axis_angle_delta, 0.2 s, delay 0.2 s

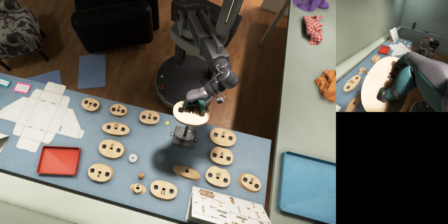R 620 293 1214, 46 14 -88, 33 -94 2, 38, tips 17 6 123, 15 86 123, 7 32 70, -8 28 65, -17 31 57. Base. Camera 976 385 2178, -29 -18 -94, -52 85 0

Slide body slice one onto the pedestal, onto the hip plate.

position: 0.2 0.2 0.3; rotation: -0.57 0.82 0.03 0.6; gripper: 2.3; thumb: 0.1 3.6 -0.8; index: 0.2 -3.5 -0.4; middle: 0.0 0.0 0.1; ring: 0.0 0.0 -0.1; little: 0.0 0.0 0.1
base: 0.0 0.0 0.0
